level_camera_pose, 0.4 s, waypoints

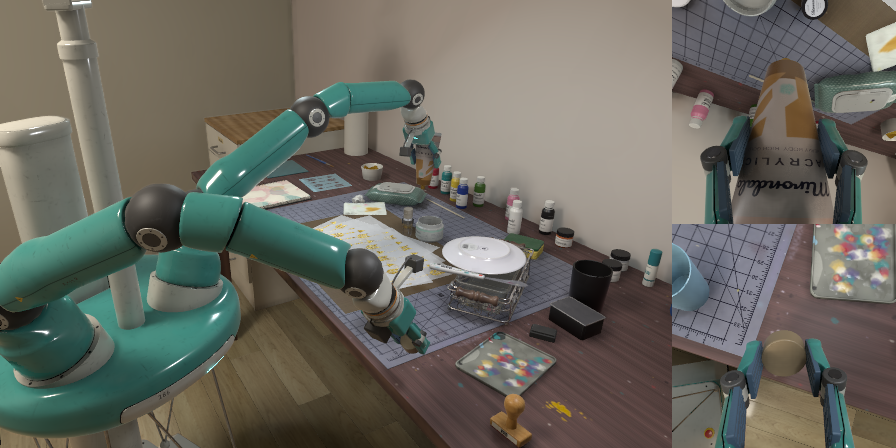R 127 571 771, 41 81 41, 75 -5 -66, 38. L 250 452 1444, 28 88 39, -83 2 56, 60. Camera 1443, 0 41 91, 100 1 0
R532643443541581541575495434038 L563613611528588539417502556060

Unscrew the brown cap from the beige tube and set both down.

R534652441538586535569499427028 L566627620533581548418500557050
